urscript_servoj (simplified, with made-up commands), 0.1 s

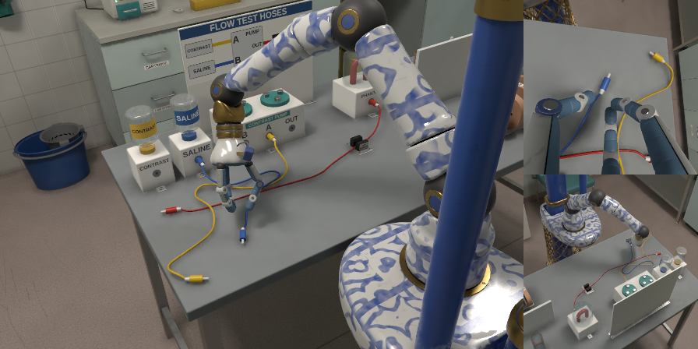R joints -1 43 31 90 5 68 -35, 427 255 64, -44 25 -86, 50 87 0, 18, tips 0 -34 146, 8 4 147, -7 4 147. Torso joints 501. Base. Camera -355 570 720, 74 -37 -57, -48 -87 -6
servoj([-0.0089, 0.7521, 0.5493, 1.5785, 0.0791, 1.1884, -0.6043])
rq_move(223)
set_thumb([0.000, -0.034, 0.146])
set_index([0.008, 0.004, 0.147])
set_middle([-0.007, 0.004, 0.147])
set_torso([0.501])
set_base([0.000, 0.000, 0.0000])

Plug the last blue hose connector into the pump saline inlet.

servoj([-0.0125, 0.7509, 0.5515, 1.5946, 0.0775, 1.1755, -0.6069])
rq_move(224)
set_index([0.006, 0.004, 0.147])
set_base([0.000, 0.000, 0.0001])
